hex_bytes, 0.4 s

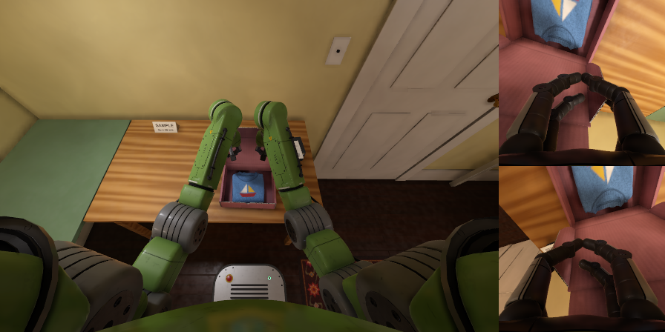R 78 609 464, 7 96 25, -96 0 27, 0, tips 19 -5 146, 18 8 146, -18 2 144, -18 -46 146. L -85 609 464, -7 97 25, -96 0 -26, 0, tips 18 5 146, 18 -8 146, -18 -2 145, -18 41 147. Base. Head 0 57. Camera 838, 0 84 54, 100 0 0

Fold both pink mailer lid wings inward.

81A7BA8047D680276CFFF80080080080080080080080080080080080080C8467FF82A7FD88DFFF800800800800800800800800800800800800800800800800800
